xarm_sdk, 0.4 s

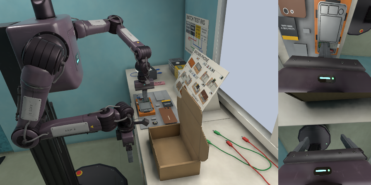R 291 -185 753, 0 0 -100, 0 -100 0, 110. L 439 158 805, 0 0 -100, -100 4 0, 0. Base. Camera 276 -855 1395, 11 88 -47, 98 -17 -8
right.set_servo_cartesian([291.2, -185.3, 753.1, 179.9, 0.0, 0.0])
right.set_gripper_position(850)
left.set_servo_cartesian([438.5, 158.4, 804.6, -179.8, 0.0, -92.4])
left.set_gripper_position(0)
base.move(0.0, 0.0, 0.0)

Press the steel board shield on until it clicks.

right.set_servo_cartesian([292.3, -185.3, 753.0, 180.0, 0.1, 0.0])
left.set_servo_cartesian([437.8, 159.6, 801.8, -180.2, 0.0, -92.4])
base.move(-0.1, 0.1, 0.0)
